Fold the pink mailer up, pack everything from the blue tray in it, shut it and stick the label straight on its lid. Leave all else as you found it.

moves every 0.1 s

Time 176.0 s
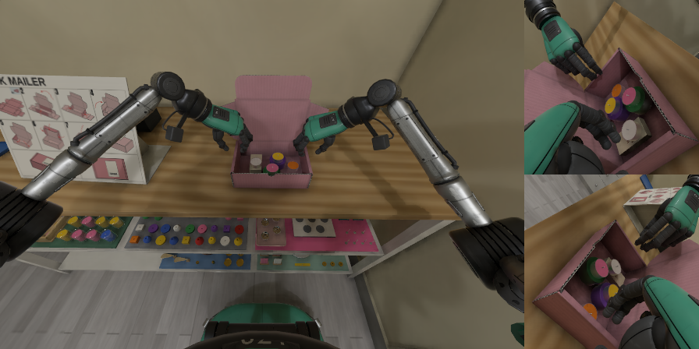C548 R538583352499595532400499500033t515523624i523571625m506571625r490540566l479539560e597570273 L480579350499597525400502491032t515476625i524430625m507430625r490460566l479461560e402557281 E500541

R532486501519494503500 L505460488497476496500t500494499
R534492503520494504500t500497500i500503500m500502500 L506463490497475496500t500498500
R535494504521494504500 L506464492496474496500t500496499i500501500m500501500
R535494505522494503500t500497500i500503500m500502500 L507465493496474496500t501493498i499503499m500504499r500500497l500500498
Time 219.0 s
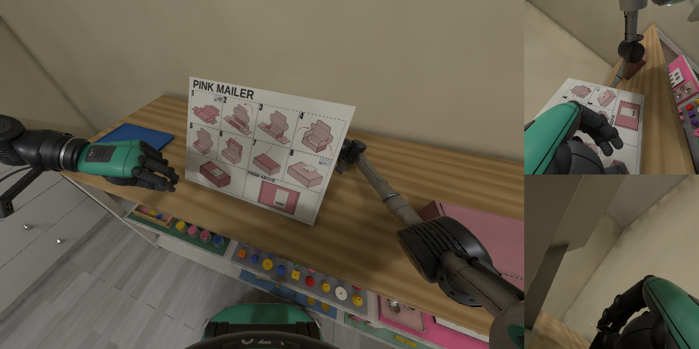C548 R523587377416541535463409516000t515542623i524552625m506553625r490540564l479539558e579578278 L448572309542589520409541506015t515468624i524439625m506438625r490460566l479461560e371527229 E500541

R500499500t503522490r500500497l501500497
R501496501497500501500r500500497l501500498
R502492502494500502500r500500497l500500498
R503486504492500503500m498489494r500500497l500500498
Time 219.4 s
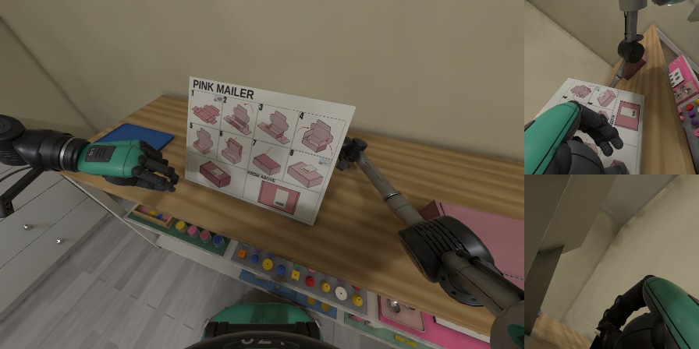C548 R523585377415541533464409521000t515542623i522552625m508552625r490540561l479540555e579578278 L448572309542589520409541506015t515468624i524439625m506438625r490460566l479461560e371527229 E500541

R503481506491500504500r500500497l500500498
R504477507491501504500
R505475507491501503500r500501497l500501498
R506471505495500502500
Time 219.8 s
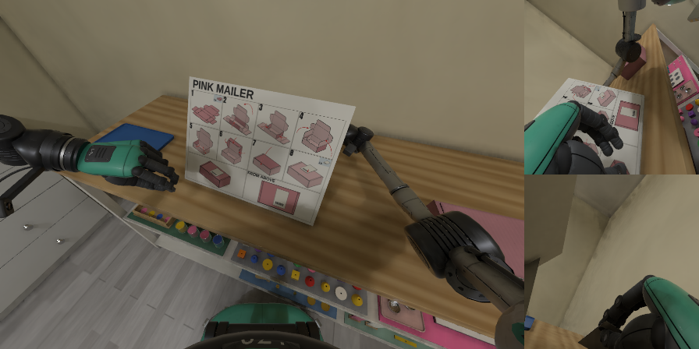C548 R525575380413540528469411533000t515542623i522552625m508552625r491541558l479540553e581575279 L448572309542589520409541506015t515468624i524439625m506438625r490460566l479461560e371527229 E500541

R507468502e512490503
R509467497504500499500r499501499l500501499e516491499
R510468494507500498500
R506480495
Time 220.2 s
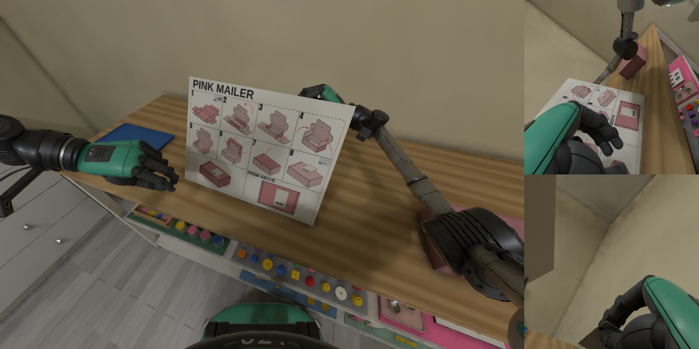C548 R529561379413540530468409528000t515542623i522552625m508552625r490542557l478541552e587572279 L448572309542589520409541506015t515468624i524439625m506438625r490460566l479461560e371527229 E500541

R502493498501500499500r500501499l500501499
hold
hold
hold
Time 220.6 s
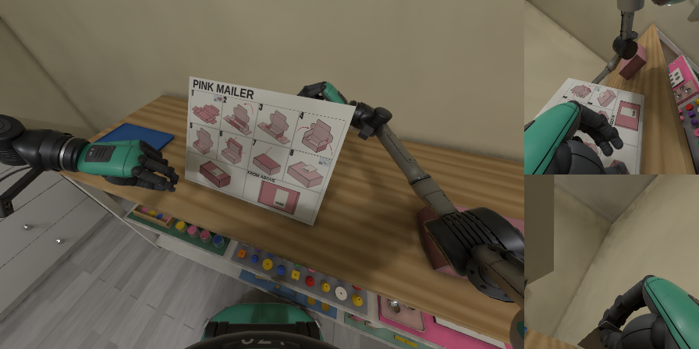C548 R529560378414541530467410528000t515542623i522552625m508552625r490542556l478542551e588571279 L448572309542589520409541506015t515468624i524439625m506438625r490460566l479461560e371527229 E500541

hold
B498497498
B494491495
B489484491
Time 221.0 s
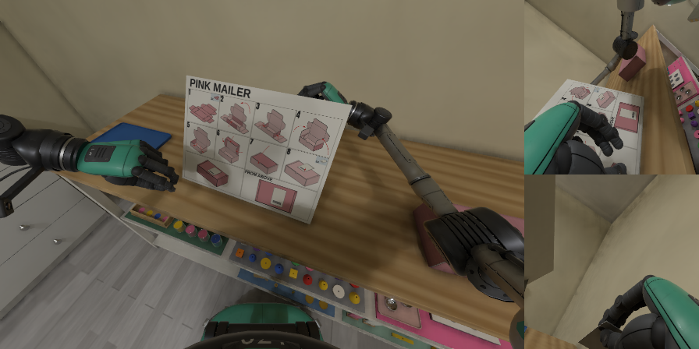C548 R529561378414541530467410528000t515542623i522552625m508552625r490542556l478542551e588571279 L448573309542589520409542506015t515468624i524439625m506438625r490460566l479461560e371527229 E500541

B485478487
B482472484
Rm497488493r500501500 B479468481
B475464478
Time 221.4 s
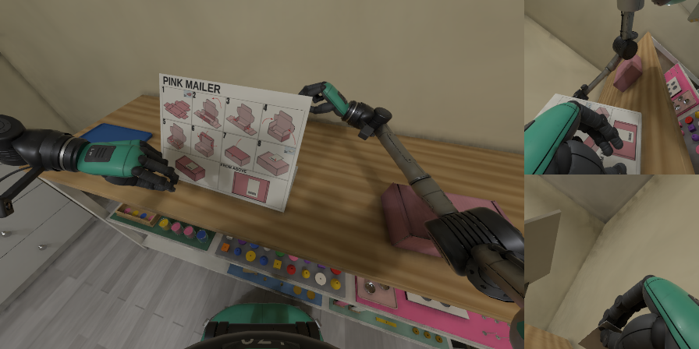C548 R529561378414541530467410528000t514542623i522552625m504552624r490543556l478542551e586571280 L448572309542589520409541506015t515468624i524439625m506438625r490460566l479461560e369527229 E500541

B473460476
Ri498487495m503492496 B471458475
B470456474
B470456474
